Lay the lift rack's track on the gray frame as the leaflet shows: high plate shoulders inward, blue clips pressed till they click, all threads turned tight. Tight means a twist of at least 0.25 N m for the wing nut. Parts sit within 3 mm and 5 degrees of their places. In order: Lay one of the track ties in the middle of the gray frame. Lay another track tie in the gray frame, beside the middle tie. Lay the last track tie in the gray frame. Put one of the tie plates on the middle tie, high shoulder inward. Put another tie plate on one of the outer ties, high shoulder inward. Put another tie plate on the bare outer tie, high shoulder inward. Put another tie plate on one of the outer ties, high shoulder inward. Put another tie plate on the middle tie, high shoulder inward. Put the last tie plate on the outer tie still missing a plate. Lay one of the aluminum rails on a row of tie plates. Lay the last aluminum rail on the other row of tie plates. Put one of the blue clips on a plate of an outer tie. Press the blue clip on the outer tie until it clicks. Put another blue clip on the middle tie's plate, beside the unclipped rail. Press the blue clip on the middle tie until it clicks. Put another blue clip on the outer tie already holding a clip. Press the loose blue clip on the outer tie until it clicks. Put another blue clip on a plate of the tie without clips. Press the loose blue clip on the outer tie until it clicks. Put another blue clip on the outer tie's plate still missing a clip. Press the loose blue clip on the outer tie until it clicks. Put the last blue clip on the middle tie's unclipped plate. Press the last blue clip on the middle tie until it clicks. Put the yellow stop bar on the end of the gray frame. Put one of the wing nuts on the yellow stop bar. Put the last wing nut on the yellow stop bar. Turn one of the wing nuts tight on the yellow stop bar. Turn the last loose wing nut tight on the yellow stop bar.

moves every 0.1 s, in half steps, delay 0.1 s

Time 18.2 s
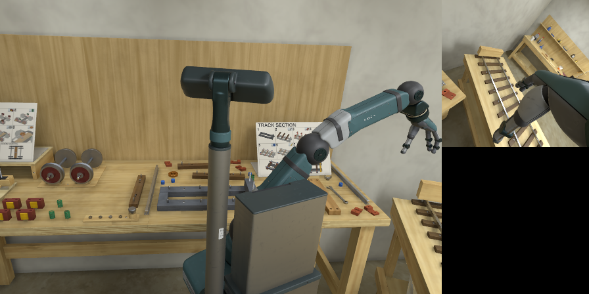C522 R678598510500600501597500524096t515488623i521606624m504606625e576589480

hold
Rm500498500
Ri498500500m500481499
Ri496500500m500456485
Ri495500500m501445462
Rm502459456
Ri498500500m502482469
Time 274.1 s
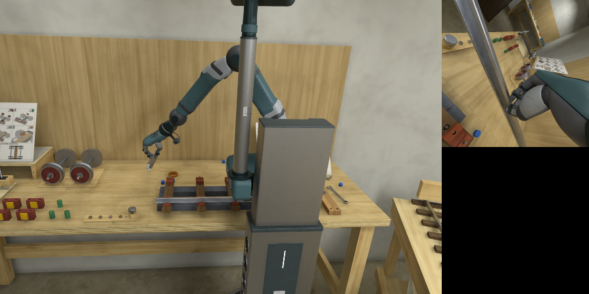C522 R429642583494594534401499485006t515535624i521557625m504555625e521530556

R509434483499496499500
R507450487
R503472494
R501490499500500500500
hold
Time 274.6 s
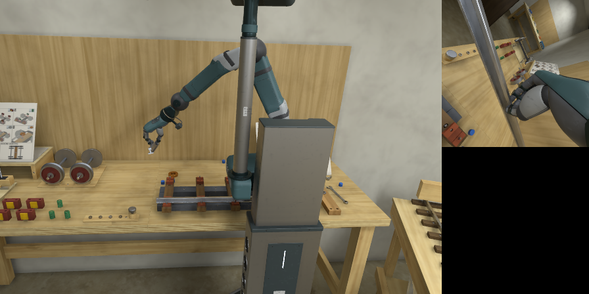C522 R431627579494594534402500483006t515535624i521557625m504555625e531524552

hold
hold
B498500495
B495500485
B491500473
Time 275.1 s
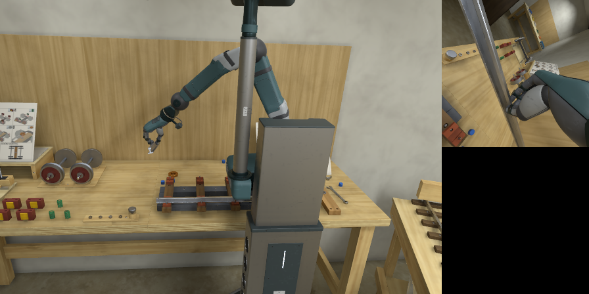C522 R432627580494594534401500483006t515535624i521557625m504555625e532524552

B487500463
R501498501 B484501453
B481501444
B479501437
B476502431
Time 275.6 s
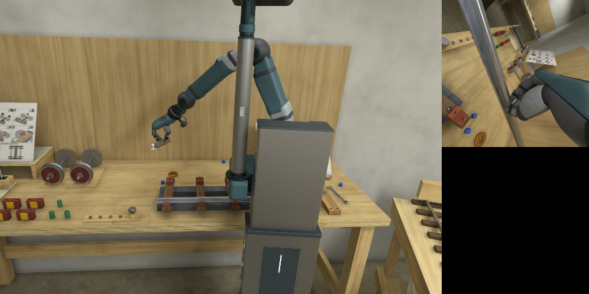C522 R440627591499594534400500497006t515535624i521557625m504555625e535524550

B474502424
R501498501 B473502421
B472502419
B471502417
R501498499 B472502417
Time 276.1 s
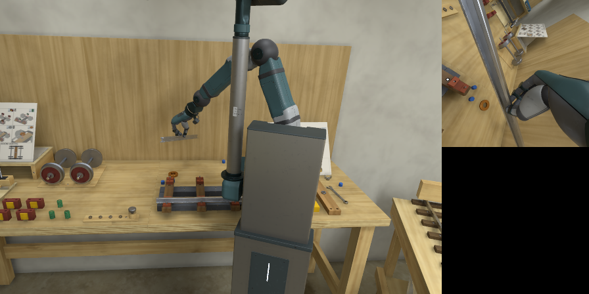C522 R461627609508594533403500525006t515535624i521557625m504555625e541524544

Rt502509497i500493498m501496498 B473502419
B473502423
B475502428
B477502434
B480502442
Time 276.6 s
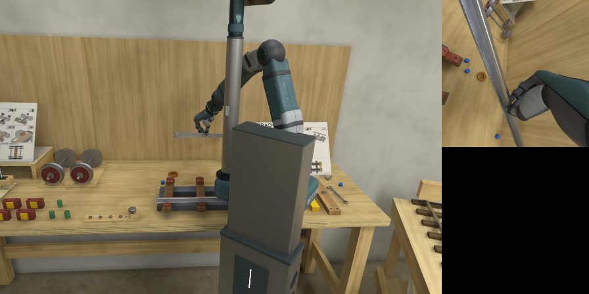C522 R488627621518594530414500551006t516535624i521558626m504554625e546524535

B483501451
R499498499 B486501460
B489501470
B493501480
R500498500 B497501491
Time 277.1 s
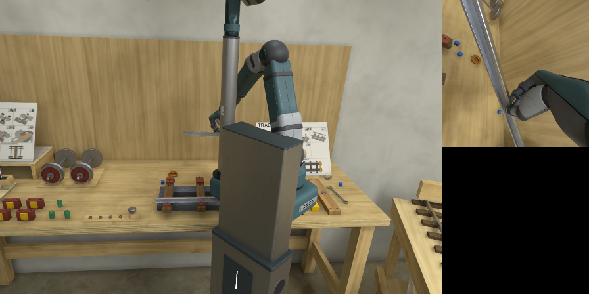C522 R504627624522594526424500565006t516535624i521558626m505554625e547524530

R500498500 B496501495
B491501493
B483501488
B475501483
R499498499 B467501478
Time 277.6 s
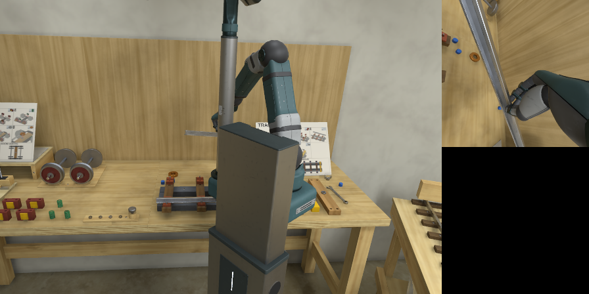C522 R507627623523594525427500568006t516535624i521558626m505554625e545524527

B460501473
B453502468
R500498497 B447502463
R501498499 B442502459
B438503455
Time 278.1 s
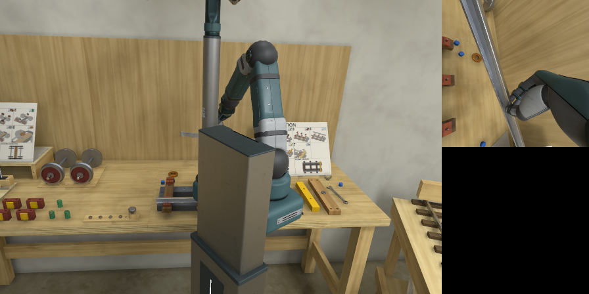C522 R505627613526594522435500576006t516535624i521558626m505554625e533524513

Rt499509497i499492497 B434503450
R501498499 B431504449
B428504447
B427504446
B426504447
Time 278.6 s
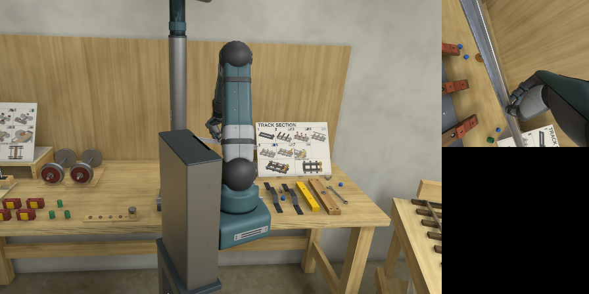C522 R501627597530594517450500587006t515535624i521557625m505554625e510524494

B427504447
B428504448
B431504450
B433503452
B437503456
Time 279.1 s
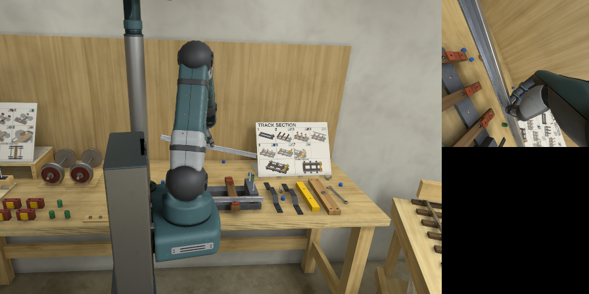C522 R494627581533594511468500595006t515535624i521557625m505554625e482524479

B442502459
B447502462
B453502466
R500498500 B459501471
B466501478
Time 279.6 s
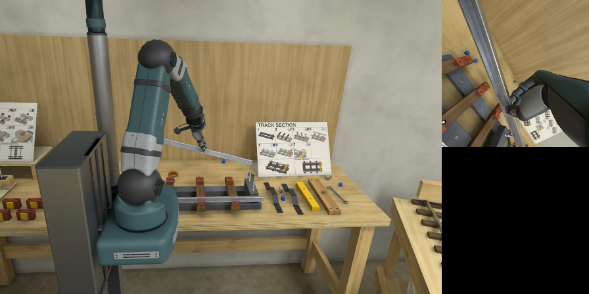C522 R485627570534594506484500599006t515535624i521557625m505554625e457524471

B474501483
R500498500 B482501488
B490500494
hold
hold
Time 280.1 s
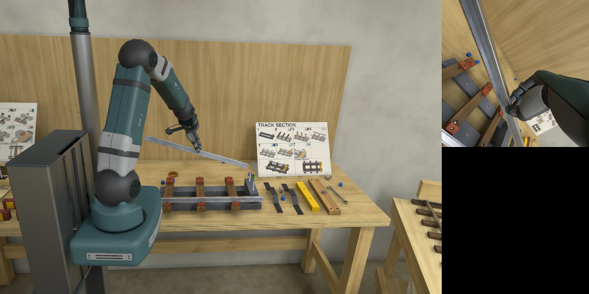C522 R480627566534594504490500599006t515535624i521557625m505554625e447524469

hold
hold
hold
hold
hold
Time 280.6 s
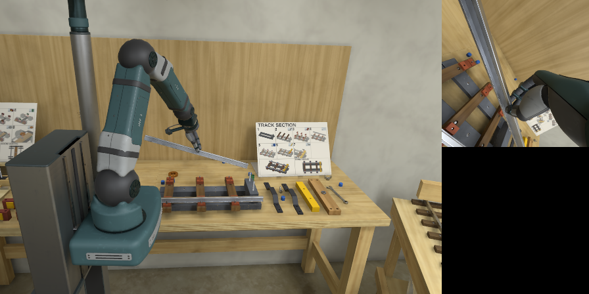C522 R480627566534594504490500599006t515535624i521557625m505554625e447524469

R500498500
hold
hold
R506516514504498496500
R511534531509494492500
R517554548511492489500
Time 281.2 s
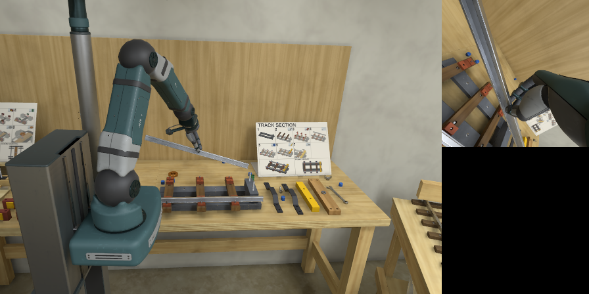C522 R481628567535594505489499599006t515535624i521557625m505554625e447525470

R521564555514490486500
R521572555517490483500
R520578554517490483500
R518582552514492486500t501510497
R515586547511492486500
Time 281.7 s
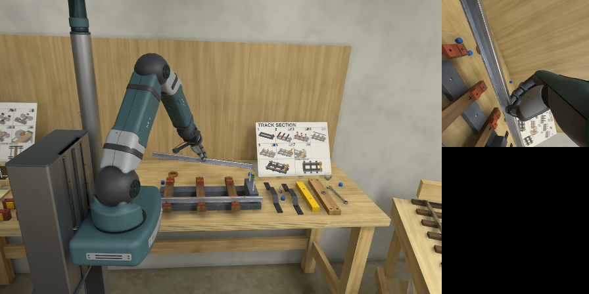C522 R487645582546587519481489597006t515535624i521557625m505554625e453536487

R514582540510494487500
R513574533511496489500
R508560525509496492500
R504544516506498494500
R501522507
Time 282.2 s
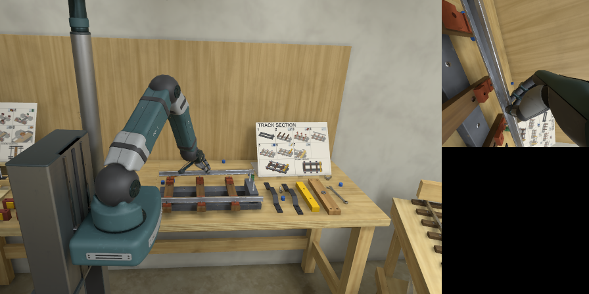C522 R491665592553580529474482595006t515535624i521557625m505554625e458553503

hold
hold
R499498499
R499496499
R500486500
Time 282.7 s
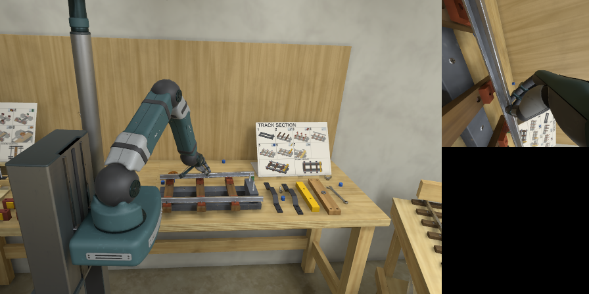C522 R491668593553579530474481595006t515535624i521557625m505554625e459556505

R500472500
R497466500
R496466499
R493468501500500500500
R492468503499500501500
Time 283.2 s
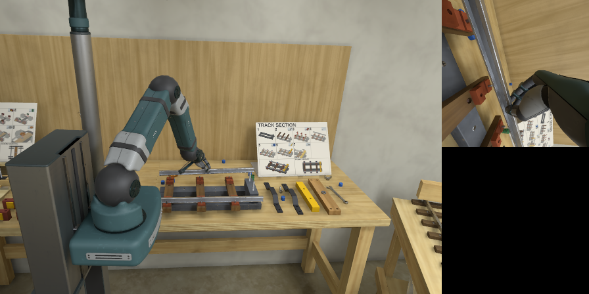C522 R491662594553579530474481595006t515535624i521557625m505554625e458552502

R492468503499498501500
R489468503499498501500
R482470507497498503500
R470474510496496504500
R453486515494494506500
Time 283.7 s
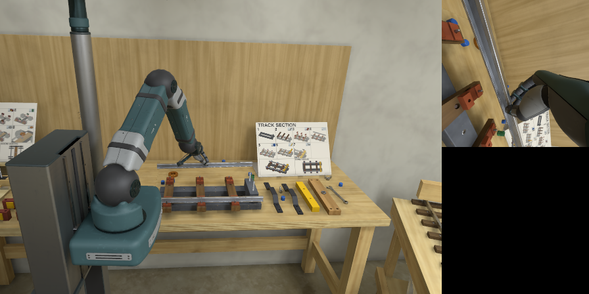C522 R488655595552580530473483595006t515535624i521557625m505554625e455547499

R436502518493492507500
R422518521490492510500
R415526522490492510500
R416528521490492510500
R419528518489492508500
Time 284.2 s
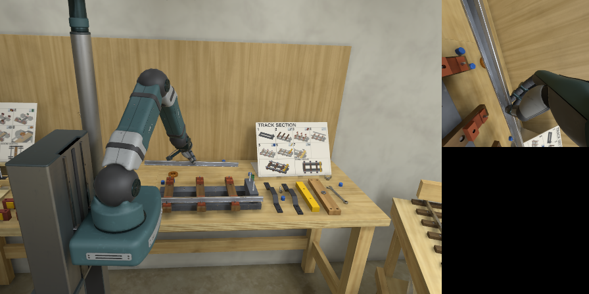C522 R471657599544586527468487594006t515535624i521557625m505554625e449548501

R424528514490492507500
R428524512491492506500
R438520508491494506500
R449514505493496504500
R470508501497498503500
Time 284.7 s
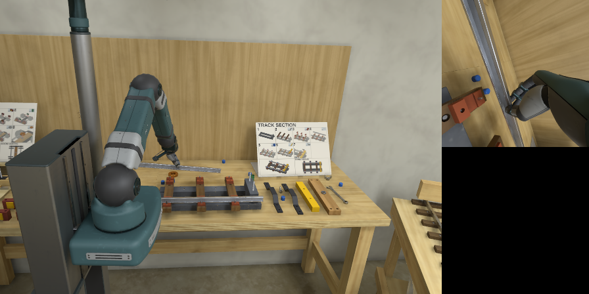C522 R452664603537591521462494592006t515535624i521557625m505554625e442552506

R489502500
hold
hold
B500500501
B497500510
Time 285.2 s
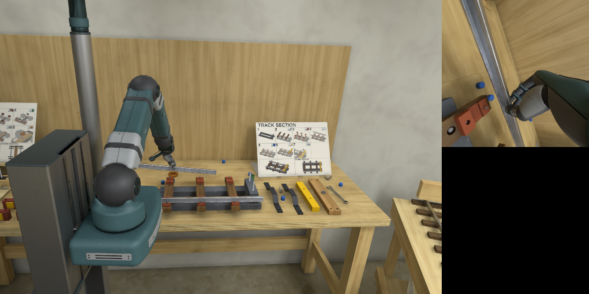C522 R448666603535591521461494592006t515535624i521557625m505554625e441553507

B491500527
R494496500 B485499546
R492496500 B481499559
B480499562
R501498499 B482499557
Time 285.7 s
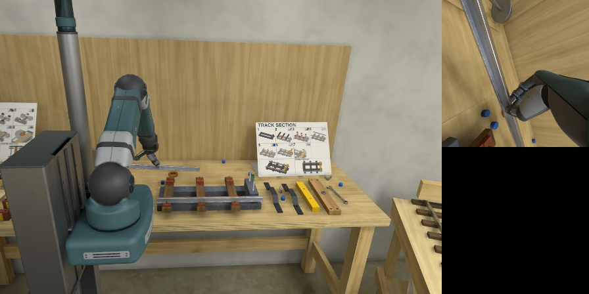C522 R423665605532591524450494587006t515535624i521557625m505554625e427553508

R501498499500500500500 B486499545
B491500527
R504498499
R506498500
hold
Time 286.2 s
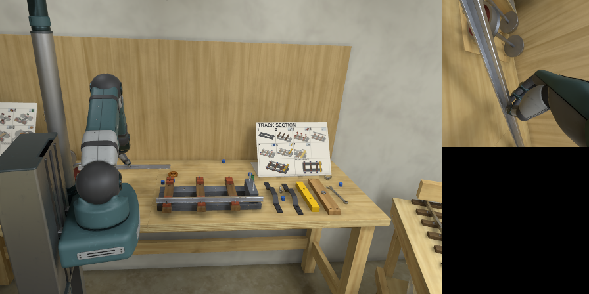C522 R394665603529591529439495579006t515535624i521557625m505554625e411553508

hold
hold
hold
hold
R482514496497498500500
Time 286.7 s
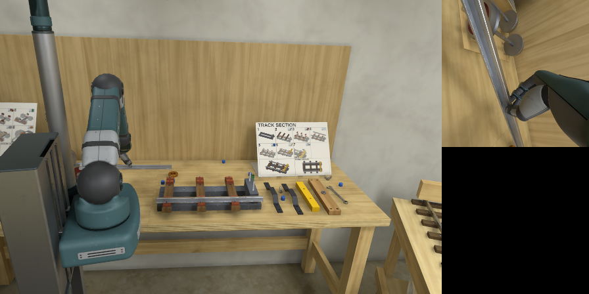C522 R395665603529591529439494579006t515535624i521557625m505554625e411553508

R460532491493496501500
R443548488492496503500
R441552488490496501500
R455548489493496501500
R473538493496498501500
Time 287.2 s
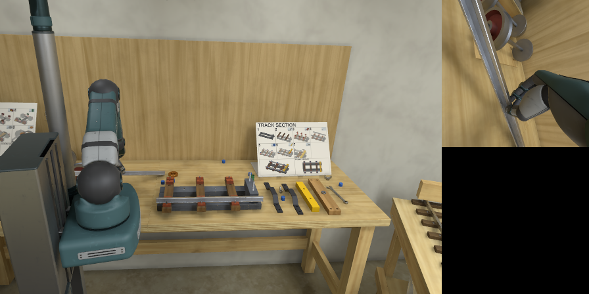C522 R385675601527593524437498578006t516535624i521557625m505554625e406560511

R484522496
hold
hold
hold
hold
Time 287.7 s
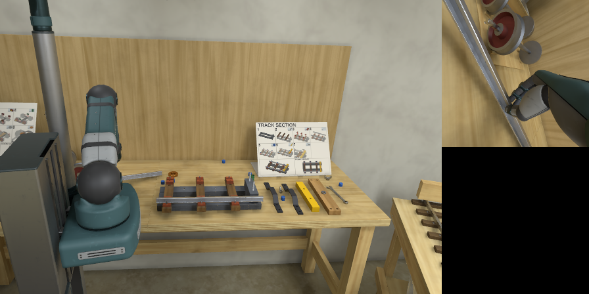C522 R381680600526594522436499577006t516535624i521557625m505554625e404564512

hold
R500506500
R500514500
R499518499m500498499
R499516499
R499514499
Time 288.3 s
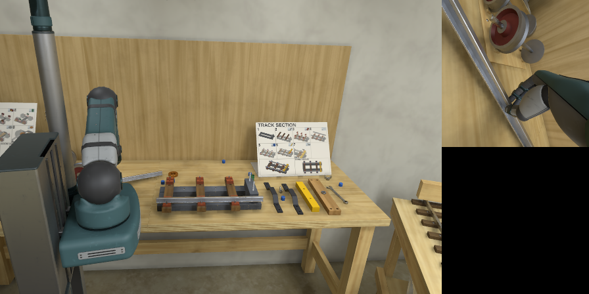C522 R381683600526594522436500577006t516535624i521557625m504553624e404565513

R500516497
R499518499
R499516499
hold
R500510497
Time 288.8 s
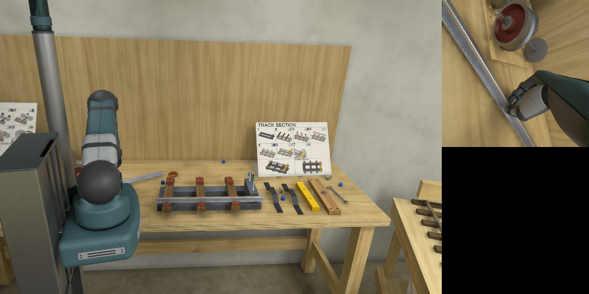C522 R381687600526594523436499577006t516534624i521557625m504553624e403568515

Rt500509497m500499500
hold
Rt500508498i500495498
R500506497t500503499i500499499
R500504497t500499500i500502500m500501500
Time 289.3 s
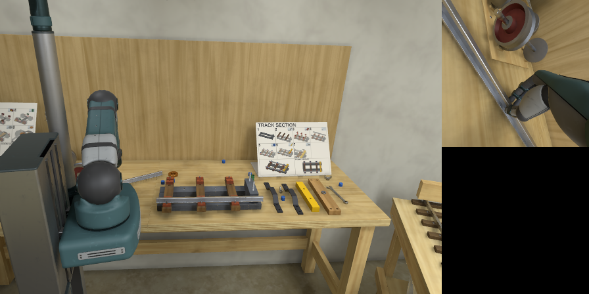C522 R381687601526594523436499577006t516533624i521556625m504553623e403569515

R499502499t500497500i500504501m500504501
R499502499499500499500t500496500i500505501m500507501
Rt499492499i500510500m500514501
R500498497t499493500m500512501
R501486499499502501500t499497500
